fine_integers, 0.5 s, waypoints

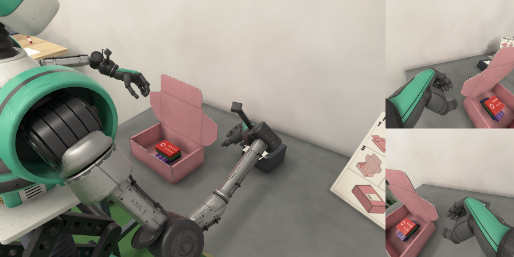R 508 -215 955, -13 67 -73, 98 21 2, 30, tips 15 24 124, 21 69 126, 4 69 126, -13 70 122, -28 72 109. L 518 235 955, -10 -71 -70, -99 15 -2, 30, tips 15 -24 124, 21 -69 125, 4 -69 125, -13 -70 121, -27 -72 110. Base. Camera -119 -643 1510, 61 56 -56, 68 -73 0
50811,-21508,95498,-15568,-19550,-6389,3001,1498,2421,12441,2075,6909,12570,418,6936,12557,-1253,7003,12195,-2781,7214,10885,51797,23479,95465,15940,-18696,6930,3035,1518,-2393,12442,2111,-6917,12549,421,-6940,12542,-1258,-7003,12149,-2744,-7222,10963,0,0,0

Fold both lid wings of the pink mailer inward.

52129,-15237,95841,-16571,-17910,-7217,3047,1487,2374,12479,2081,6942,12573,416,6917,12514,-1256,6997,12198,-2764,7227,10914,52413,17774,95695,16325,-17780,7281,3035,1531,-2393,12446,2108,-6922,12547,421,-6996,12541,-1260,-6997,12152,-2737,-7207,10963,14,18,-1
